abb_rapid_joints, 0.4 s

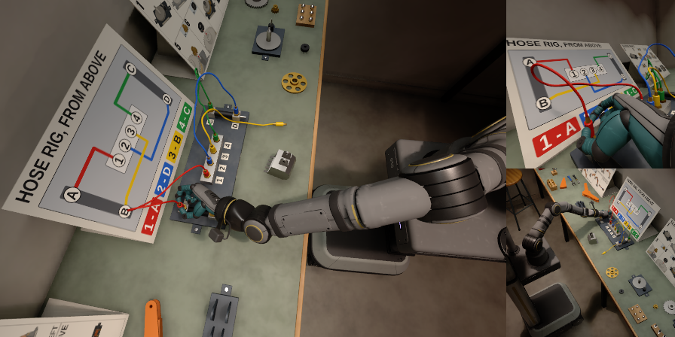R joints -34 65 -21 72 75 -33 27, 723 133 879, 81 28 -51, 42 -89 18, 3, tips 16 27 90, 16 47 91, 6 38 52. Torso joints 532. Base. Camera 538 267 1476, 2 -38 -92, -100 -9 1
MoveAbsJ [-33.8,65.4,-21.4,71.8,74.9,-32.7,26.8], vmax, fine, tool0;
g_MoveTo 3.1;
Set_thumb [15.7,27.1,90.5];
Set_index [16.3,47.2,91.1];
Set_middle [5.5,38.4,52.2];
Set_torso [532.2];
Set_base [0.0,0.0,0.0];

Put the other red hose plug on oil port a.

MoveAbsJ [-33.6,66.2,-21.3,71.2,75.0,-32.7,26.8], vmax, fine, tool0;
g_MoveTo 0.0;
Set_thumb [15.7,38.4,85.0];
Set_index [17.5,38.0,85.9];
Set_middle [5.5,38.4,52.1];
